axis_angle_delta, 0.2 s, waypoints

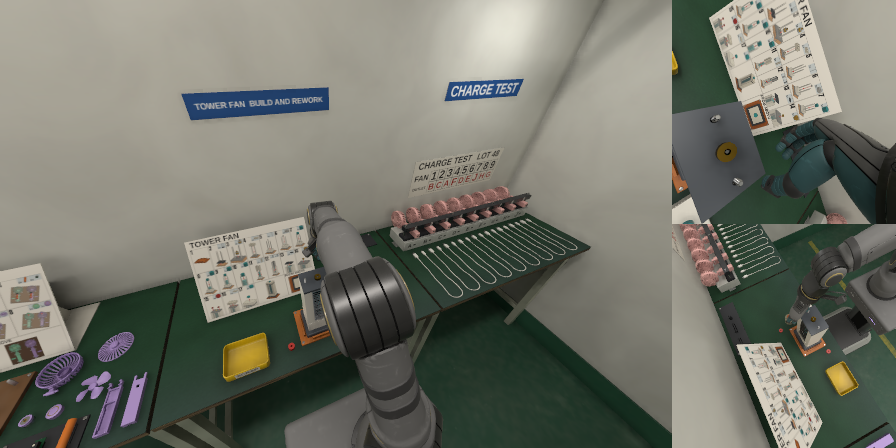R 498 -17 265, -19 -31 -93, 92 28 -28, 34, tips 13 15 105, 20 62 105, 6 61 105. Base. Camera 21 128 776, 75 -29 -60, -36 -93 0

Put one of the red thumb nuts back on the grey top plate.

position: 3.1 -2.7 -6.0; rotation: 0.35 0.31 0.88 18.2; gripper: 3.0; thumb: 0.0 0.2 0.0; index: 0.0 0.0 0.0; middle: 0.0 0.0 0.0
base: 0.0 0.0 0.0
